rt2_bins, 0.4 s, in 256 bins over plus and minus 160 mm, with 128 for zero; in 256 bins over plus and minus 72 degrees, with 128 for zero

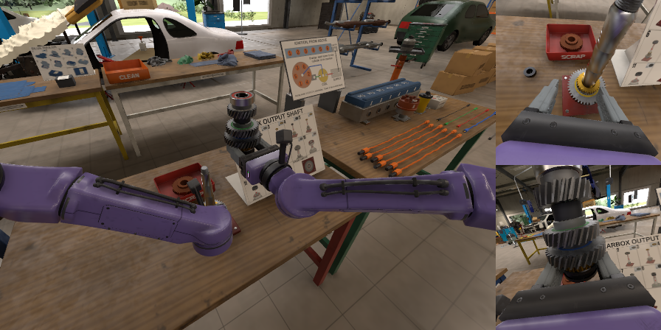R 588 37 335, 83 56 3, 56 -83 1, 57. L 523 146 140, 71 30 -64, 36 -93 -4, 72. Base. Camera 140 3 619, 78 3 -62, 4 -100 0

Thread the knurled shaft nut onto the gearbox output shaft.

0 125 172 119 128 128 138 138 130 185 119 120 159 110 64 128 128 128
